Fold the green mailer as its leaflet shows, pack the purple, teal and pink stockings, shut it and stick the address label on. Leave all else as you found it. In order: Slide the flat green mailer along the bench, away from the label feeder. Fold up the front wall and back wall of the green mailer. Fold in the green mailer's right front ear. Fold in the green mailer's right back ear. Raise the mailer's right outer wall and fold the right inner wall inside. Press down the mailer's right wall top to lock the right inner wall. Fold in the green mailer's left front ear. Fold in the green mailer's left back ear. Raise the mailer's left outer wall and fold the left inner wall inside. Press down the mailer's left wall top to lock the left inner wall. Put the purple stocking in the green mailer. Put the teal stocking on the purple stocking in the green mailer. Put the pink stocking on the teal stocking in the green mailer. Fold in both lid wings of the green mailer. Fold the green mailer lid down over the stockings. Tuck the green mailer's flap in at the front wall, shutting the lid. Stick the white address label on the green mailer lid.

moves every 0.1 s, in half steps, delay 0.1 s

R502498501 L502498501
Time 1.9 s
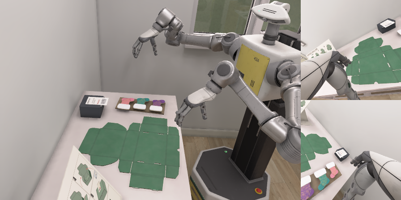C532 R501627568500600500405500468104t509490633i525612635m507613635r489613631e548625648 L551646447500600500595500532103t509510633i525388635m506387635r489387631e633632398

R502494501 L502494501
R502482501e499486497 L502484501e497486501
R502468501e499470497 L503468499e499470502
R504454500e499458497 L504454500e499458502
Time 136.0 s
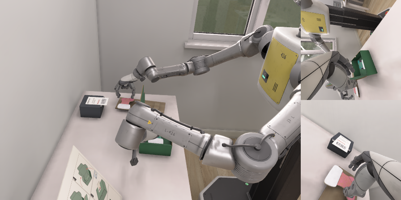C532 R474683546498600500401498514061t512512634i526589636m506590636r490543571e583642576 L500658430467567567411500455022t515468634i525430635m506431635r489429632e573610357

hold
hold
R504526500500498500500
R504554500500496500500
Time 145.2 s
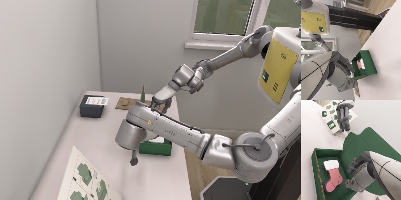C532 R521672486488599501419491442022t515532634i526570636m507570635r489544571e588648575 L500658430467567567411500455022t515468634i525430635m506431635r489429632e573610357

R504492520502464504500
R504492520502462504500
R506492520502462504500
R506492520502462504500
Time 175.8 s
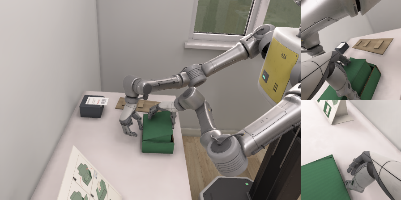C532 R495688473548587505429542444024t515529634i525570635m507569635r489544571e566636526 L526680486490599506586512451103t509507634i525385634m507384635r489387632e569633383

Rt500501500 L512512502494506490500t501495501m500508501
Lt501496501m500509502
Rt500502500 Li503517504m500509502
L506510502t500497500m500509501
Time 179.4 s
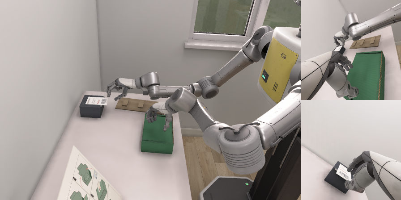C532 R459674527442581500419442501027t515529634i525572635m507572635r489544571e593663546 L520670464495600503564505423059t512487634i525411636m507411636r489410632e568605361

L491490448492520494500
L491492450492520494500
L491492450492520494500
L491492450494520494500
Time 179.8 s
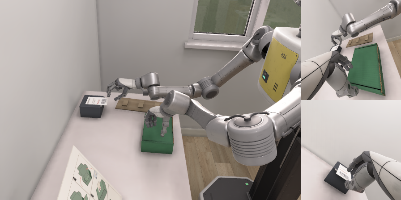C532 R459674527441581500419441501027t515529634i525572635m507572635r489544571e593663546 L518669453500600498552498414059t512487634i525411636m507411636r489410632e568591357

L491490450494520494500
L489490448492520494500
L491492452492520494500
L496494468494514496500
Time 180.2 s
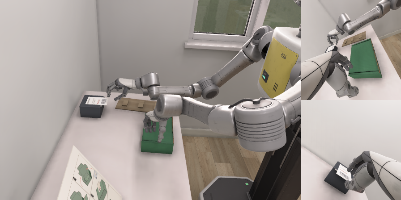C532 R459674527441581500419441501027t515529634i525572635m507572635r489544571e593663546 L516667443502600493540493409060t512487634i525411636m507411636r489410632e569582355

hold
hold
hold
hold
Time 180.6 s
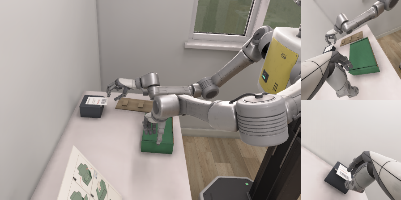C532 R459674527441581500419441501027t515529634i525572635m507572635r489544571e593663546 L515667440503600492536491407060t512487634i525411636m507411636r489410632e569578356

hold
L504500502
hold
L504498502
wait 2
R484510500e482486498 Lt500499500i500501500m500502500r500501500
R468524500e468476496 Lt501495500i500505500m500505500r500505500
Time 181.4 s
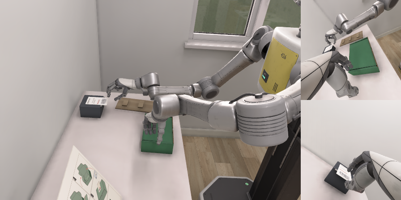C532 R458674527441581500419441501027t515529634i525572635m507572635r489544571e592662546 L516667440503600491536491407059t512487634i525411636m507411636r489410632e569578356

R460532502e464474484 Lt501492500i500508500m500508500r500508500
R464530502 Lt502490500i500510500m500510500r500510500
R480516500 Lt502490500i500510500m500511500r500511500
Lt502490500i500511500m500511500r500511500
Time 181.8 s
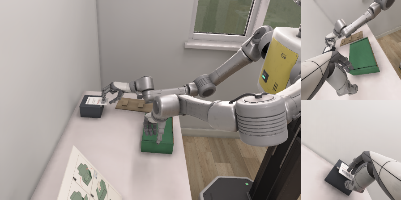C532 R450681527442581500419442501027t515529634i525572635m507572635r489544571e586658542 L515667440503600491536491407040t514478634i525421636m507421636r489420632e569578356

Lt501491501i500506500m500506500r500506500
Rt500503500i500499500m500498500 Lt500498501i500506500m500505500r500505500
Rt501506500i500496500m500495500 Lt500497500i500504500m500503500r500504500
Ri500496500 Lt500497499i500503499m500502499
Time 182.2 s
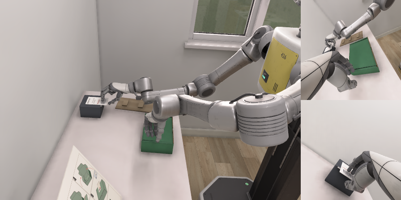C532 R450681527441581500419441501026t515529634i525572635m507572635r489544571e586658542 L516667440503600491536491407023t515469635i525429636m507430636r489429632e569578356

Rt501505500i500495500m500495500 Lt501492498i499505499m500503499
Rt501504500i500495500m500495500 Lt500498500i500501500m500501500
Rt501504500i500495500m500495500 Li500499500
Rt501505500i500495500m499500500
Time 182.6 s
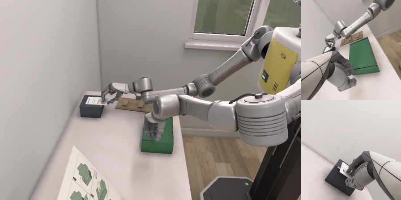C532 R450681527441581500419441501014t516536635i525566635m507566636r489544571e586658542 L515667440503600491536491407014t516464634i525434635m507433635r489432632e569578356

Rt501506500i500495500 Lt500501500i500499500
Rt500502499i500495500
Rt501505498i500498499m500497499
Rt501509497i499497498m500495498r500500498
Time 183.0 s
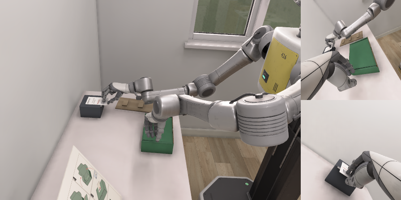C532 R450681527441581500419441501011t516537635i526562636m506566636r489544571e586658542 L516667440503600491536491407017t516466634i525432635m507433635r489432632e569578356

Rt501510497r500500497
Rt501509498r500500497
Rt501509498r500500497
R502494502t501508498r500500497
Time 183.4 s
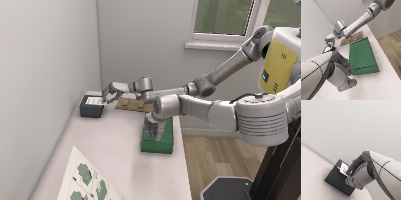C532 R450680527441581500419441501009t517538634i525562635m506564635r489544568e586658542 L516667440503600491536491407017t516466634i525432635m507433635r489432632e569578356

R512464502t501508498r500501497
R522432502t501507498i500497499
R534414500t500505498i500497499m500498499r500501498
R540412500t500505498i500497499m500498499r500501498
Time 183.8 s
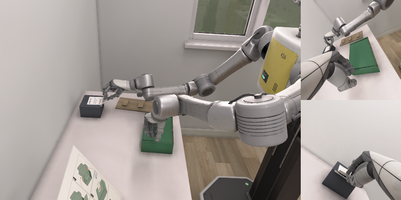C532 R452674527441581500419441501000t518545633i525560634m506561634r489544565e587659546 L515667440504600492536491407017t516466634i525432635m507433635r489432632e569578356

R542414500t500505498r500501498
R538422500t500504498i499497499r500501498e500490532
R524450500t500504499m500498500r500501498e496490522
Rt500504499
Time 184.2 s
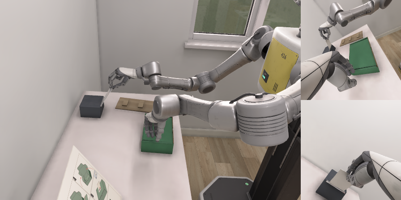C532 R460656527441581500419441501000t518546632i525559634m506561633r489546562e589658554 L516667440503600492536491407017t516466634i525432635m507433635r489432632e569578356

Rt500504498
Rt500505498i500496499m500498499r500500499
Rt500505498
Rt500505499
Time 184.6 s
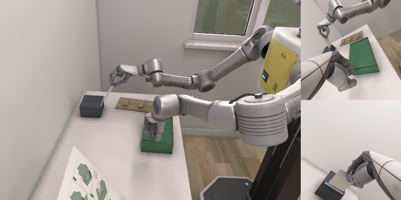C532 R461654527441581500419441501000t518546632i525559634m506560634r489546561e589658555 L515667440503600491536491407017t516466634i525432635m507433635r489432632e569578356

R522498488t500505498i499497499
R552498463502500504500t500506498
R575498443t500506498m500498499
R583498437502502504500t500505498
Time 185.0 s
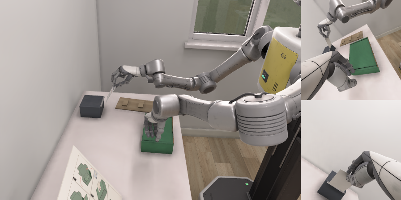C532 R466654523441580501420441500000t518546632i525559635m506560634r489546560e592661554 L515667440504600491536491407017t516466634i525432635m507433635r489432632e569578356

R583500437500502504500t500505498e546536467
R581502437500502504500t500505498e538524492
R581502439502502504500t500505499e534518498
R581500441502502504500t500505499e528514504
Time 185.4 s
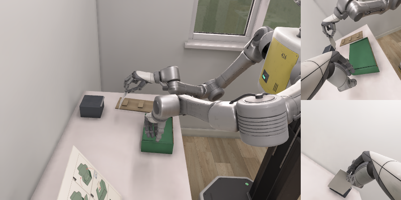C532 R483654510438578502422438501000t518546632i525559635m507560634r489546560e602669549 L516667440503600492536491407017t516466634i525432635m507433635r489432632e569578356

R581500439500500504500t500505498e530516494
R581500437500500504500t500506498i499496499e526514494
R583502437t500506498m500497499e522510494
R583502439500500502500t500505498e514506498
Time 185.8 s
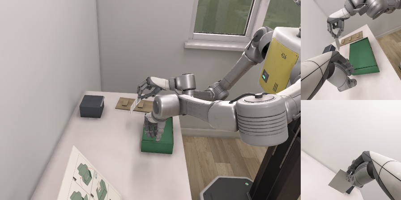C532 R500654496435576504424435501000t518546633i525559635m507560634r489546560e610672548 L516667440503600491536491407017t516466634i525432635m507433635r489432632e569578356

R579510443500500504500t500506498e514506498 L500504524502500500500e486504518
R575526451502502504500t500506498i500495498e528514492 L499510564506502498500e468518540
R568542467t500506498e544518491 L497516592508504498500e459530558
R558558485t500506498e554518503 L495518602508504498500e457534565
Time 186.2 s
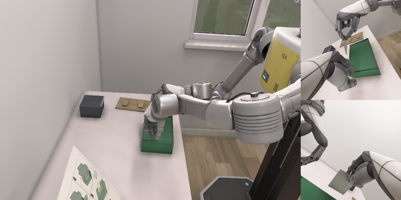C532 R517656484433574505426433501000t518546633i525559635m507560634r489546560e615674547 L515668446504600494535492407017t516467634i525432635m507433635r489432632e566580359

R548566497t500506498e554514515 L495518602508504498500e461536568
R542570500t500507497i499497499e550510517 L497516600510504498500e465536570
R534566500t500507497i499497499e550510509 L497518596510504498500
R526556500t500507498e544510501 L497522590508504498500
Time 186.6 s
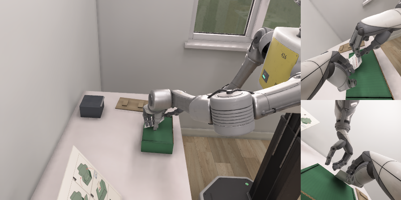C532 R527670482433574505426433501000t518546633i526558635m507560634r489546560e626678548 L514673468507600499532497405017t516467634i525432635m507433635r489432632e557586374

R516538500t500507498i499496499e528506500 L497526570506504500500
R508516500t500507498 L498526542504502500500
Rt500507497 L500528520
Rt500507497i499495498 L502534506
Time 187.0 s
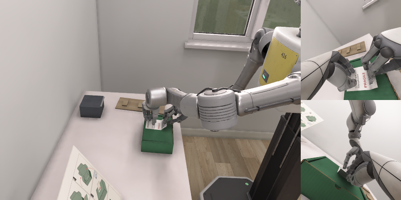C532 R531679482433574505426433501000t518546633i525559635m507559634r489546560e633679549 L513679483509600503529501404017t516466634i525432635m507433635r489432632e553594386

Rt500507497 L502528500502500502500
Rt500508498m500498500 L504520494
Rt500508497m500499500 Lm500497501
Rt500508497 Lm500497502
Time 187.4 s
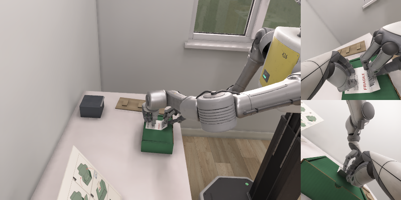C532 R531679482433574505426433501000t518545633i525558635m507558634r489546560e633679549 L513681484507600504529502404017t516466634i525432635m507434634r489432632e553596387

Rt500509497m500498499
R498498500500500492500t500504499i499498500m500499500 Lt500496499i500502499m500499501
R492496500500500476500t500500501i500499500m500500501e476498486 Lt500492498i499504499m500500501
R488494498500500466500t500499500i500500499m500501500e452492489 Lt501490497i499505498m500501500
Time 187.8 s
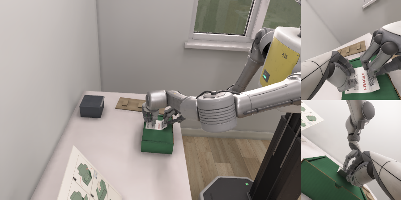C532 R531679482435576505424435501000t518546633i525559635m507559634r489546560e633679548 L513681484507600504529502404016t516466634i525433635m507434634r489432632e553596387

R488496498500500462500t500499500i500501500e436486493 Lt500491498i500504499
R488500498500500462500t500501500i500499500m500499500e430482497 Lt500496499
R490502498500500462500t500499500i500499500m500499500e428480499 Lt499499500
R490504498500500462500t499496500i500503500m500503500e428476501 Lt498510503i500494502m499497502
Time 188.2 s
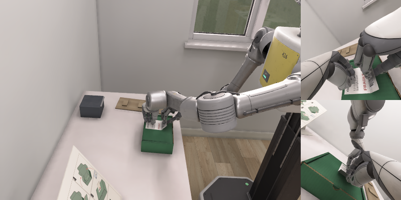C532 R530678482456590504410456502000t518545633i526560635m507559634r489546560e621677546 L513681485506600505529503404003t518457631i524438633m507436632r489434631e553597387

R490506498500500464500t499491500i500508500m500509500r500499503e430472501 Lm499497503r500497501
R496504498500500470500t500497500i500504500m500504500e448478499 Lt498511503i501494502m499496503
R506500498500500482500t499496500i500503500m500504501r500499503 Lt498512503i501494502m500496504r500497501
R516490498t499492500i500505500m500506501r500499505 Lt497514503i501494502m500495504
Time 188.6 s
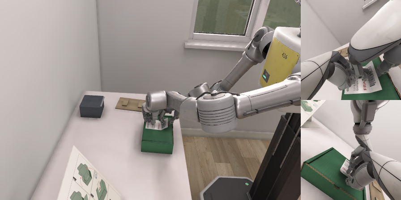C532 R530680482480598504402479502012t516537634i526565635m507565634r489545563e608672547 L513681484507600505529503404006t517458632i524436634m506435633r489433631e553597387

R522478498t498489500m500506501r500499506 Lt497515503i501493502m500494504
R530466496t497485501m500503500r500499505 Lt497515503m500492505
R538456496500500506500t497484501r500499504 Lt498513503m500491505r500501500
R528468500t499497501 Lt498513503m500491505
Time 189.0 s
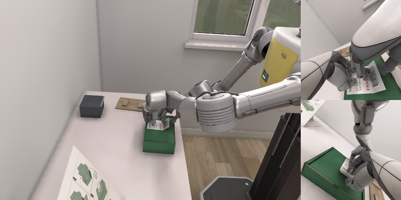C532 R533677481482598503402482502022t515532633i526570635m507571635r489544569e609672545 L513681484507600505529503404014t516464633i525432636m506436634r489430632e553596386

R510488500502500502500t500503500 Lm501490504
R500498500t501505500 Lm501490505
R498500500500500500500 Lt498513502i499502499m501489505
Li499503499m501488505
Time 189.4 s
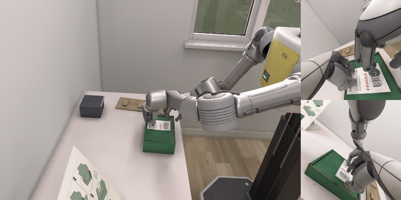C532 R537672481480598504402479502025t515529634i526570635m507570635r489543571e609672545 L513681484507600505529503404016t516465634i525429636m506435634r489432632e553596387

hold
Lt498514502m501487505
Lm501486505
R498502500 Lm500485505
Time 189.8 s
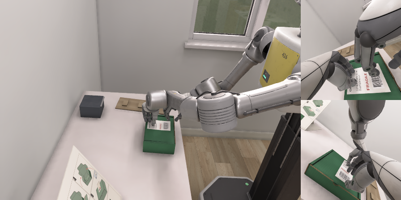C532 R537672481479598504402479502024t515530634i526570635m507570635r489543571e609672545 L513681484507600505530503405015t516465634i525432635m507435634r489432632e553596387

R496502500 Lt497514502
Lm500485505
Lt497514502m500485505
Lm501484505
R502498504t500499500i500502500m500502500 Lt497515502
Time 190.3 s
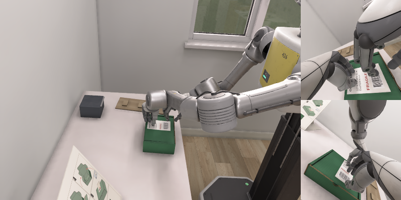C532 R536673481479598504402479502024t515530634i526570635m507570635r489543571e609672545 L513681484507600505529503404016t516466634i525432635m506434635r489432632e553596387

R516494532498494502500e514500542
R529488566494488506500t500498500i500502500m500502500e537500584 L506518494m501484505
R523484588490484506500t499495500i500505500m500505500e545492607 L522502496
R505482592488480502500t499492500i500508500m500508500 L544482495m500485505
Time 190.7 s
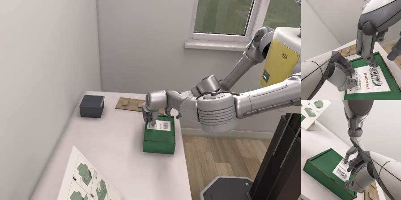C532 R539671488477597501403477498026t515529634i526572635m507572635r489543571e613672554 L513681484507600505529503404019t516468634i525432635m507432635r489432632e553596386

R487480592486478500500t498490500i500510500m500510500 L568480495t500501500m500490504
R477480588486480500500t500499500i500501500m500501500 L582486493t502490499m500504499
R473478586486480502500t500499500i500501500m500501500e527446610 L574500493t502488498m500512496
R469480586484478502500t500497500i500503500m500503500 L552510495t502491499m500512496
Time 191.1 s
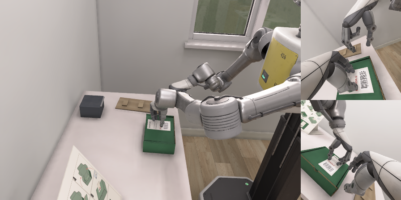C532 R536667509478597487404476484042t514522634i526580635m507580635r489543571e622663584 L527678483507600504530502404030t515473636i525432635m507422639r489432632e557598377

R467480588484478500500t499492500i500508500m500508500 L528522500m500508497
R467482586486480500500t498490500i500510500m500510500 L512528500
R479486556490488500500t498489500i500510500m500510500 L504520500
Rt498489500i500511500m500511500
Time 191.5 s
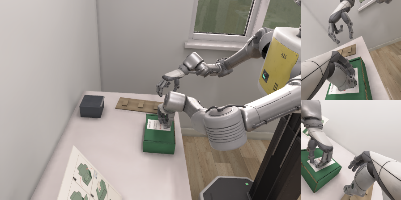C532 R530664525480595475408473473056t513515634i526587635m507587635r489543571e626651600 L532681483507600504529502404019t515468635i525432635m507432635r489432632e558602376

Rt498489500i500511500m500511500 Lt500498499
Rt498490500i500511500m500511500 Lm500500501
Rt498490500i500510500m500510500
Rt498490499m500510500
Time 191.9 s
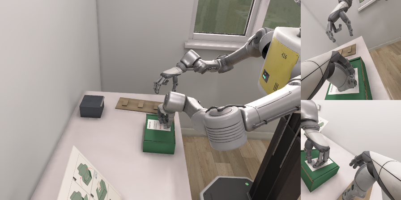C532 R529663527481594472408473472085t510501634i526602636m507602635r489543571e627649602 L532681483507600504529502404019t516468634i525432635m507432634r489432632e558602377

Rt499493499i500507499m500508500 Lm499499502
Lt501497500
hold
R502498496 Lt501497500m500498502
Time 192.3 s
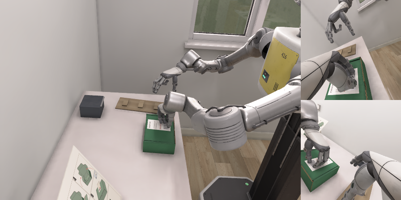C532 R529663527481594472408473472104t509490633i526612635m507613635r489543571e627649602 L532681483507600505529502404018t516467634i525432635m506433635r489432632e558602377

hold
R502498498
Lm500497502
hold
L502494490
L500456482498498498500
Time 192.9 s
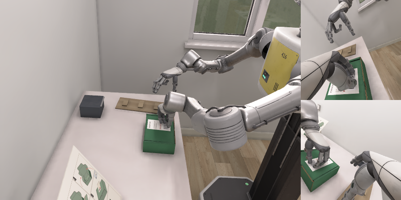C532 R530663527481594472408473472104t509490633i526612635m507613635r489543571e627649602 L532681483507600505529502404017t516466634i525432635m506433635r489432632e558603377

L494432466498494500500t499503500i500498500m500496501r500497500
L489438438496490502500t499508500i500494500m500495499r500494500e515442452
L487460412496486502500t498511500i500491500m500492499r500491500e527452440
L485472402496484502500t498511500i500489500m500491499r500490500e535460436
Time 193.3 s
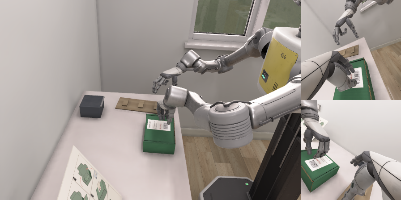C532 R530663527481594472408473472104t509490633i526612635m507613635r489543571e627649602 L530670473506600503534500406026t515470634i525428635m506427636r489427632e562591366

L483478402496484502500t498511500i500489500m500490500r500489500
L481480404494484502500t498511500i500489500m500490500r500489500
L483478404494484502500t498511500i500490500m500489500r500489500
L483478404496484502500t498511500i500490500m500489500r500489500
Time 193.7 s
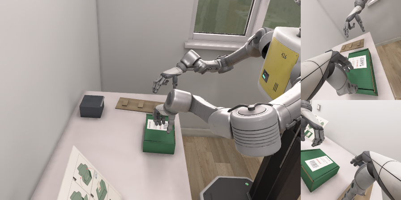C532 R530663527481594472408473472104t509490633i526612635m507613635r489543571e627649602 L525665452504600500546498411054t513484634i525414635m506414636r489413632e571585352

L483478404496484502500t498511500i500490500m500489500r500490499
L483478404494484504500t498511500i500489500m500490500r500490499
L487482422494488502500t498511499i500489500m500490499r500490500
L494492460t498510499i500489500m500490500r500490500
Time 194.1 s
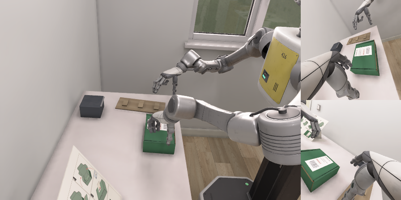C532 R530663527481594472408473472104t509490633i526612635m507613635r489543571e627649602 L522661434502600498555497416079t511497635i525402636m506401636r489401631e580580344

L498496492498498500500t498510499i500491500m500489500r500489500
Li500494499
L502500502
hold
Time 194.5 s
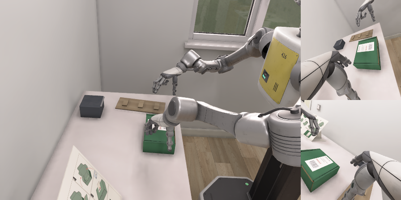C532 R529663527481594472408473472104t509490633i526612635m507613635r489543571e627649602 L520660429502600497557496418103t509510633i525390636m506388636r489387631e582578342

hold
hold
hold
hold
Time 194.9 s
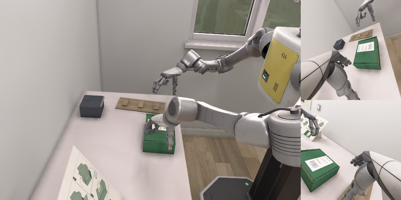C532 R530663527481594472408473472104t509490633i526612635m507613635r489543571e627649602 L521660429502600497557496418103t509510633i525390636m506387636r489387631e582578342

hold
hold
hold
hold
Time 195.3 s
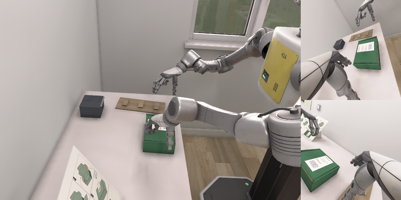C532 R530663527481594472408473472104t509490633i526612635m507613635r489543571e627649602 L521660429502600497557496418103t509510633i525390636m506387636r489387631e582578342

done
